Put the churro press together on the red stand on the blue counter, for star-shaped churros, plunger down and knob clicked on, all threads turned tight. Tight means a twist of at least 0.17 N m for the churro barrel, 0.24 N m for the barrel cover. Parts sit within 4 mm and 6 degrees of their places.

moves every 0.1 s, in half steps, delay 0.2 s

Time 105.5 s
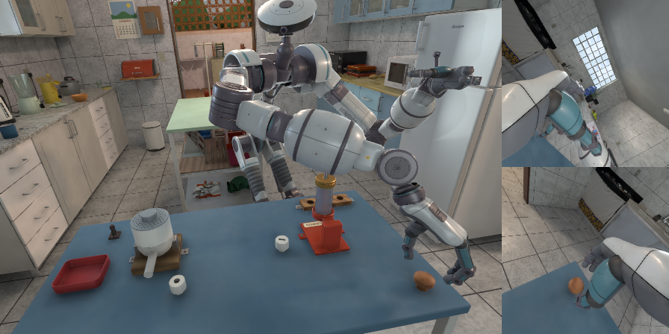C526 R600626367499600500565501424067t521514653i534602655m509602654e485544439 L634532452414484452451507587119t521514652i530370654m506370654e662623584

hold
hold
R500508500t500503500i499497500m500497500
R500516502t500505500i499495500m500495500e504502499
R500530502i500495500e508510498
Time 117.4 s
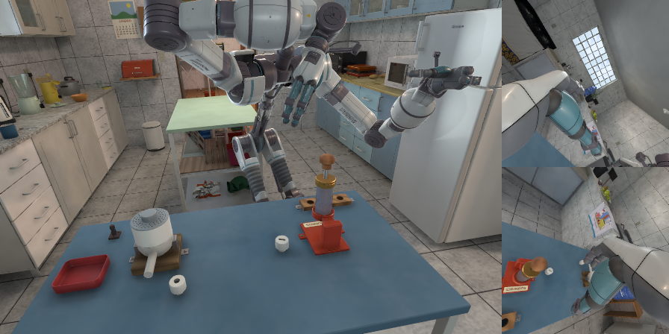C526 R531549436473596511458499409100t521497653i534618655m509618655e443490460 L634532452414484452451507587119t521514652i530370654m506370654e662624584

hold
hold
hold
hold
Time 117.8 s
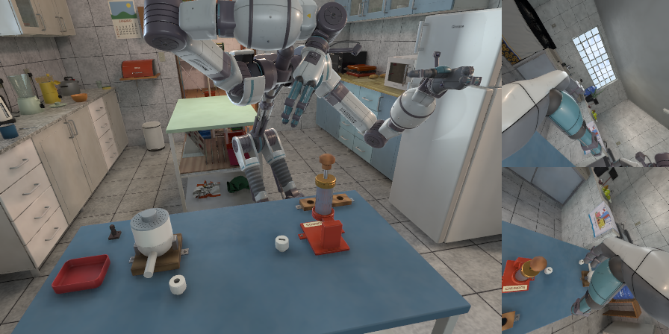C526 R531549436473595512458499409100t521498653i534618655m509618655e443490460 L634532452414484452451507587119t521514652i530370654m506370654e662623584

hold
hold
hold
hold
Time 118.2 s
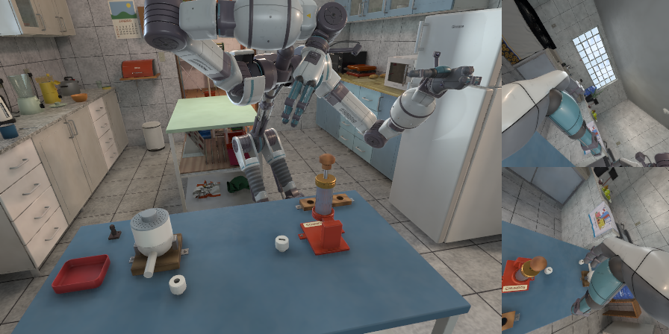C526 R531550436472595512458499409100t521498653i534618655m509618655e443490460 L634532452414484452451507587119t521514652i530370654m506370654e662623584

hold
hold
hold
hold
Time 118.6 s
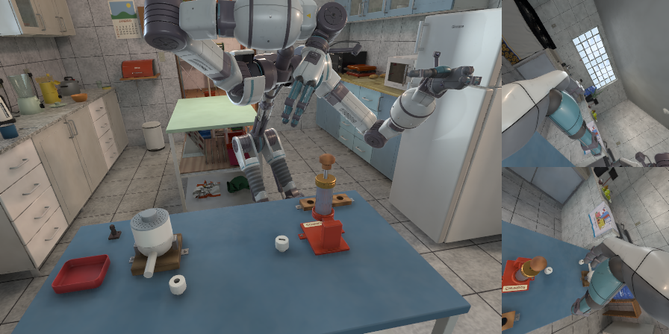C526 R531549436472595512458499409100t521498653i534618655m509618655e443490460 L634532452414484452451507587119t521514652i530370654m506370654e662623584

done
